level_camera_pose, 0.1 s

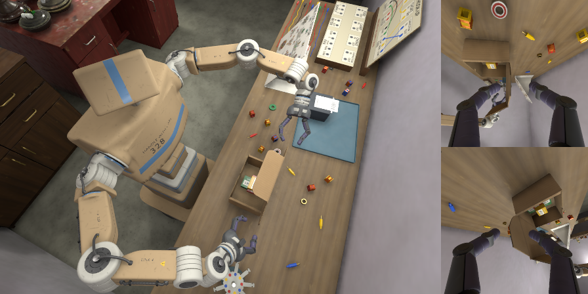R 78 809 73, 51 72 48, -48 -22 85, 51, tips 0 -34 146, 0 33 147. L 274 809 422, -22 58 -79, 96 0 -27, 50, tips 0 34 146, 0 -33 146. Base. Camera 1785, -2 90 44, 100 3 0
R519702268551572548452478585051t500500500i500500500 L569702356478558421596500473050t500500500i500500500 B500500500

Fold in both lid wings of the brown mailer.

R522700263549564559428491569051 L569702356478558421596500473051
